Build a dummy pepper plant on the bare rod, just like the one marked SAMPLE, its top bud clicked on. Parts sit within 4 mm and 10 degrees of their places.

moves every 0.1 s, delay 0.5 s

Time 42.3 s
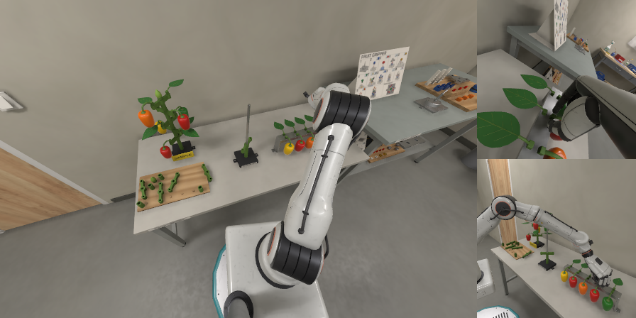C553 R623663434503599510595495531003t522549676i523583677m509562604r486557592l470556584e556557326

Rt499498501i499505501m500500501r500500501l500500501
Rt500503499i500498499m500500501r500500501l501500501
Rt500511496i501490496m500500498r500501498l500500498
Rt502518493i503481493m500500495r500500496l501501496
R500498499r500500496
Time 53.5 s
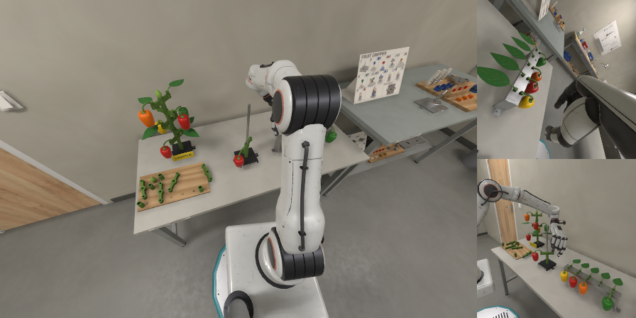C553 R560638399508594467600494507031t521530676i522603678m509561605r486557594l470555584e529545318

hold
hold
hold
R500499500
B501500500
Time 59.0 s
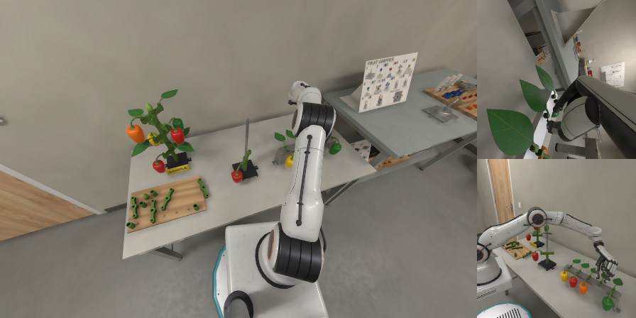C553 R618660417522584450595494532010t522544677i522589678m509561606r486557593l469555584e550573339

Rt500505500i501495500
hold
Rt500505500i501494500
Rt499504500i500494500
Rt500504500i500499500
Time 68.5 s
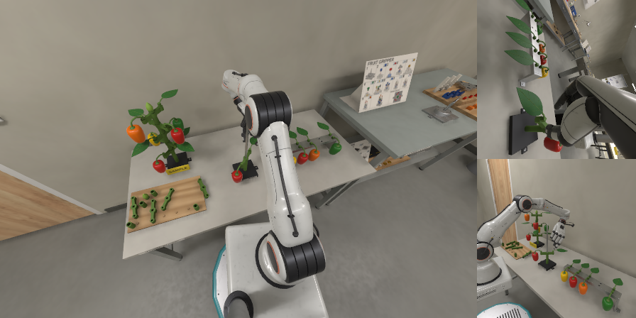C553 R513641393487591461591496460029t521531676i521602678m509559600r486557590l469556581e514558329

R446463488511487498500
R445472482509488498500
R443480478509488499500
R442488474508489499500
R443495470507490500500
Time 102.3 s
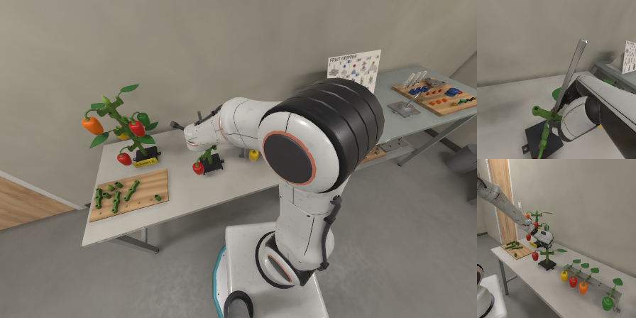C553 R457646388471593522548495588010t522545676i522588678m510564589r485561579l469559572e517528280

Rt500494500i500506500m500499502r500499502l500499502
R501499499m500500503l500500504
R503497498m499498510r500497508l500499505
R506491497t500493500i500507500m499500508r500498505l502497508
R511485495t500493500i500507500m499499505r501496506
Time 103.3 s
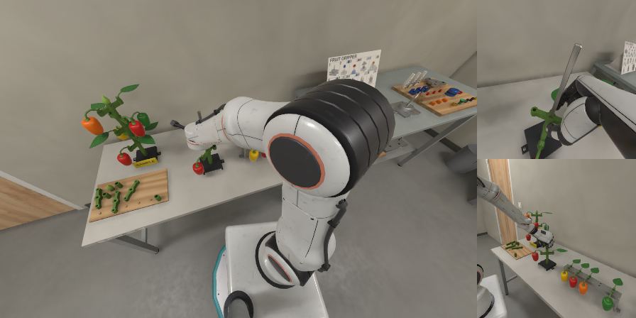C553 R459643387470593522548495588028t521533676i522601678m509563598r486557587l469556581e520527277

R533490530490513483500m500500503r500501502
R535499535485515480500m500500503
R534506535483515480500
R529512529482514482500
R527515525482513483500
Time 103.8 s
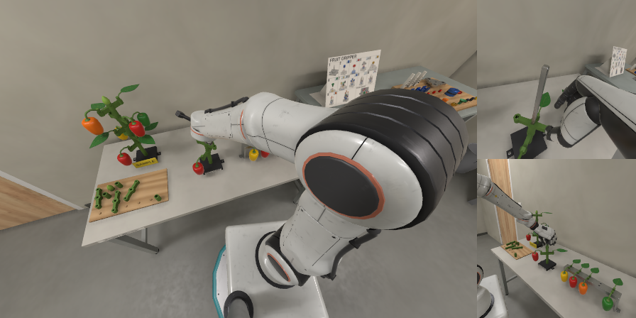C553 R472633390481596520554493584031t521530676i522603678m509562603r486556592l469556584e525526273

R525519521482513485500
R524521517482513486500
R523523514483513488500
R523525512483513490500
R522525509485513491500t500504500i499495500
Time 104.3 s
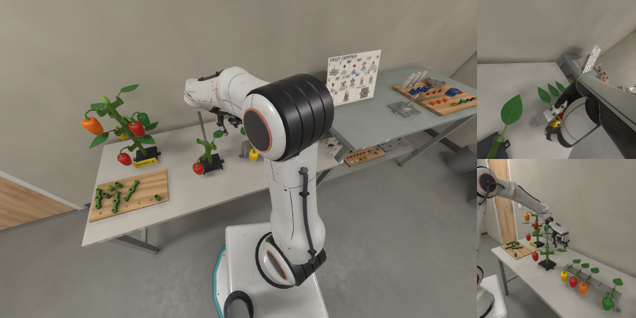C553 R492637405517598486574497567031t521530676i522603678m509562605r486557593l470555584e510537300

R522524508487513491500
R521522507489512492500t500504500i500494500
R520518505492510494500t500503500i500495499
R517513504496508495500t500503500
R512510503499505496500t500499500i500499500
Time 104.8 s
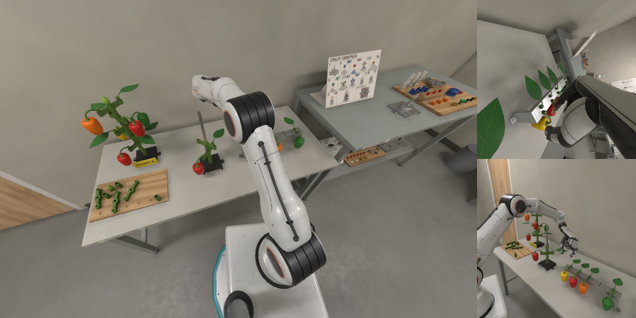C553 R503647409526585455587500550030t521531676i522602678m509562605r486557593l470555584e502562327

R508508501499503497500t500502500i500497500m500500499r500500499
R504504500t500500501i500501500m499500500r499500500
Rt500502500i500498500
Rt500506499i500494499m500500498r500501498l500501498
Rt500502499i499500500m500500501r500500501l500501500
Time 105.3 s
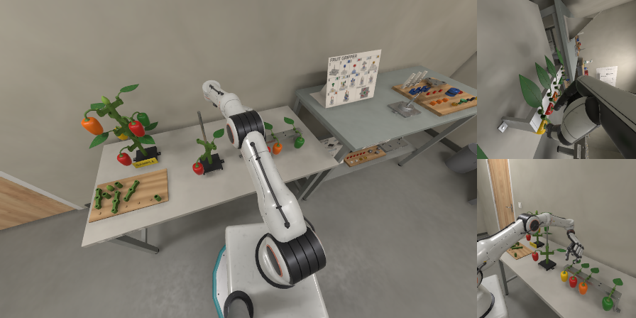C553 R513655412525576440594495534023t521535676i522596678m509562605r486557593l470555584e502582340

Rm500500501r500500501l500500501
Rt500498501
hold
hold
R501503500501500500500t500504500i501497500
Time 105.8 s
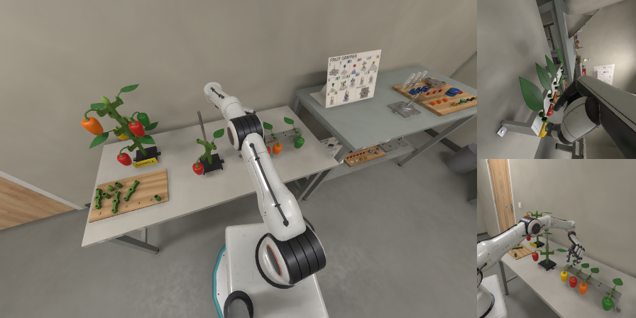C553 R513656412525576440594495533016t522540676i522592677m509561604r486557592l470556583e502585341

R501508501501501500500t500506500i501496500
R501511501t500506500
R501511501501501500500t500504500i500496500
R500509500i500496500
R501507499
R501503499t500504499i500498499m499500500l501500499
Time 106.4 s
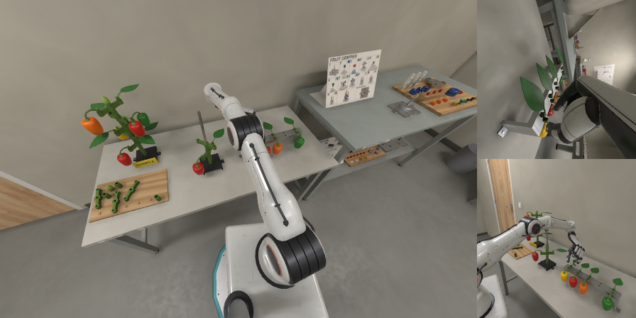C553 R513658412525576440594494533016t522541677i522594678m509562605r486557594l469555585e502586341

Rt501510497i501492498m500500496r500501497l501501497
Rt500502500i500499500m499500500r500501500l501500500
Rt500504499i501495499m500500498r500501498l500500498
Rt499499501i500501501m499500502r500500502l500499502
Rt499502501i500499501l500500501
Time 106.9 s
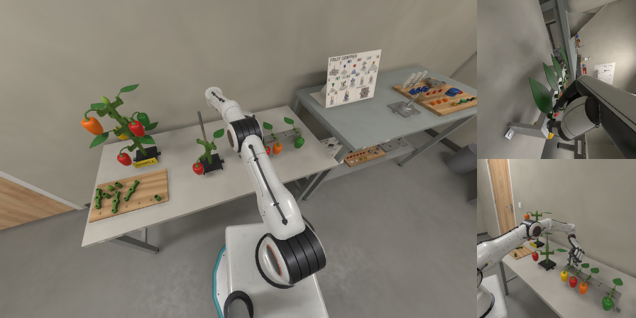C553 R513663412525576440595494532009t522545677i523589678m508562605r486557594l469555585e502589342

hold
Rt500503500i500497500
Rt500505500i500496500
Rt500505500i500496500
Rt500503499i500498499
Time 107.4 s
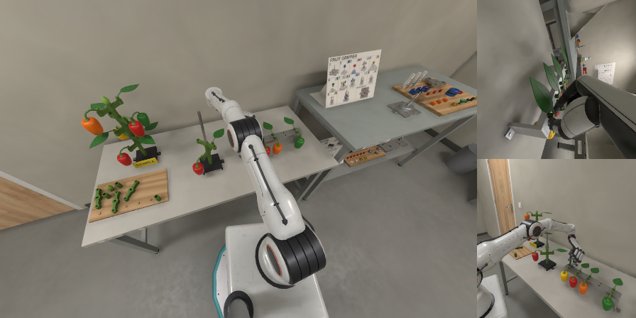C553 R513663413525576440595494532002t521550676i524585678m508561604r486557593l470555584e502588342

Rt501511496i501490496m501500497r500500497l501500497
R501500499t502519493i502482493m501500495r500500496l501501496
R501499499t503521492i503480492r500500496
R501493499t503521492i503479492m501500495r500500496l501501496
R501487499m501500496r500500496
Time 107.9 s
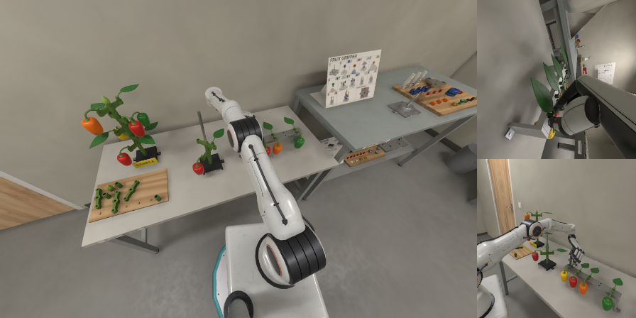C553 R513663413525576440595494532000t521553677i524583679m507562605r486557594l470555585e502588342

R501483500m500500496r500500496l501501497
R501483499m500500496r500501496l500501497
R501485499m500500496r500501496l500501497
R501488499m500500496r500501496l500501497
R501494499m500500496r500501496l500501497
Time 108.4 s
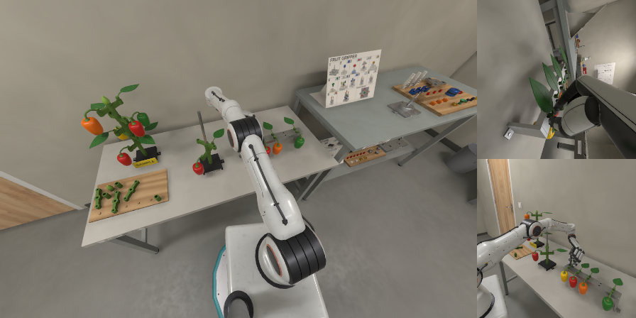C553 R513660413525576440595494532000t521554676i523581677m509562598r486557588l470557579e502587342

hold
Rm500501497r499502498l500501498
hold
R500498498500501500500
R497494495501503501500m500501499r500502499
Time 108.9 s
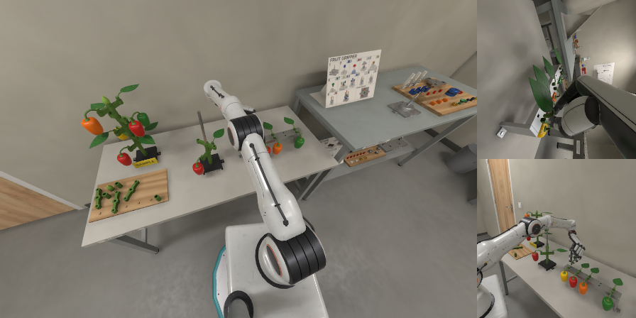C553 R513654413525577441595494532000t521554676i523581677m509562592r486558582l470558574e502585341

R494490491503507502500
R489490485506513504500
R485494479507520506500
R484496474507526507500
R483497471506530507500
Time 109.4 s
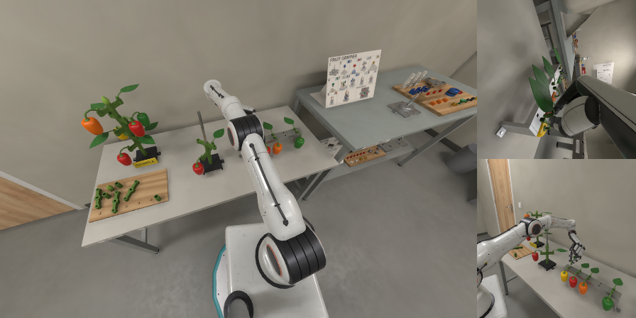C553 R512653412523577440595494530000t521554676i523581677m509563589r486560580l469559572e502585341

R484497470505533505500
R486496471503534504500
R488494471501534503500
R489492472500534503500
R488490474499534502500
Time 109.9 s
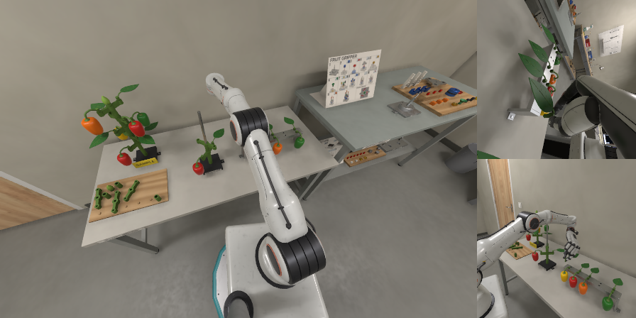C553 R502651402493585448600503491000t521554676i523581677m509564589r486561579l469559572e506574337

R489489476497534502500
R488488478496534501500
R488487481495534501500
R486486484495533502500
R484485487495533502500
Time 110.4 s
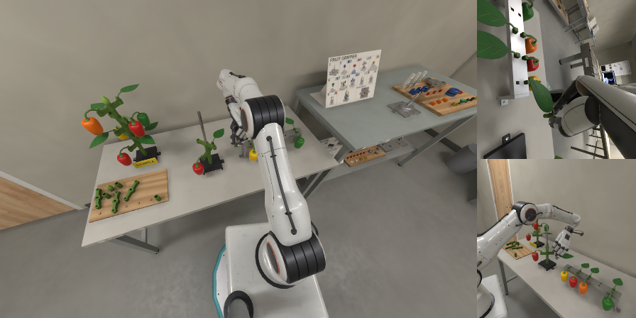C553 R492648389461586467575509434000t521554676i523581677m509564589r486561579l469559572e514561331

R482484490494534502500
R481483493493534502500
R481484497494531503500
R481486500495528503500
R484489502495524503500
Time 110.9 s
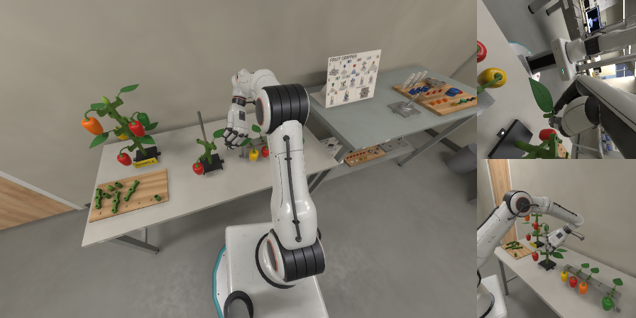C553 R483642381447584491522503402000t521554676i523581677m509564589r486561579l469559572e522549322

R486492503496520503500
R489497503498513503500
R492501503499508502500
R497501502500504502500
R500500500
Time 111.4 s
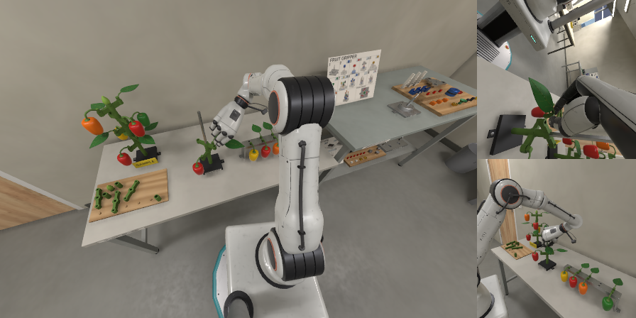C553 R472634381445583512467492406000t521554676i523581677m509564589r486561579l469559572e526541313

hold
hold
hold
hold
hold
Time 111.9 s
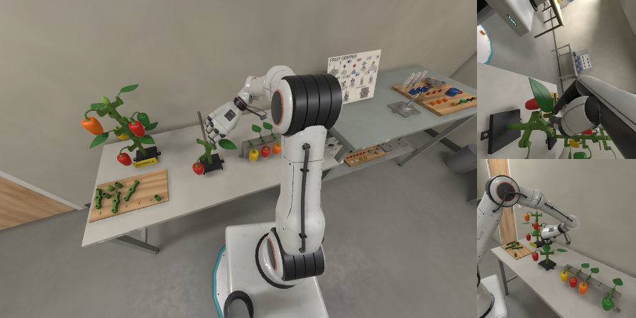C553 R468634383445582518454488412000t521554676i523581677m509564589r486561579l469559572e526540311

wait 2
R500500499
R499501499501501499500
R499503499502501498500
R499504499
R500505499
R500504499501501500500
R501504499
R501504499
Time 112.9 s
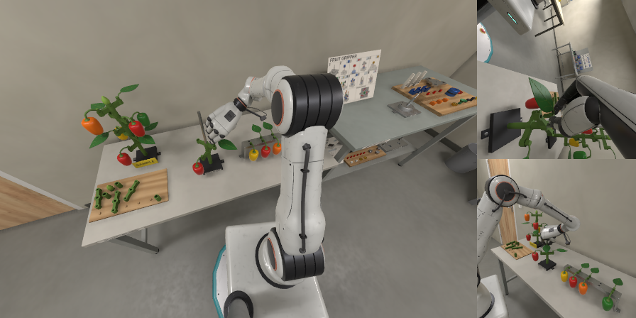C553 R467635383446582519453490412000t521554676i523581677m509564589r486561579l469559572e526539310

R501505499
R501504499
R501504499
R501504499
R501504499
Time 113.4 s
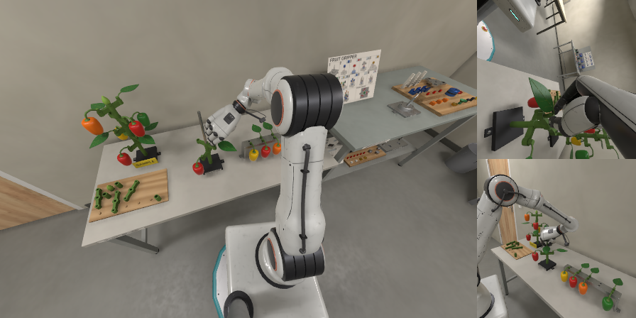C553 R467638384447582521453491412000t521554676i523581677m509564589r486561579l469559572e526540310

R501504499
R501503499
hold
hold
hold
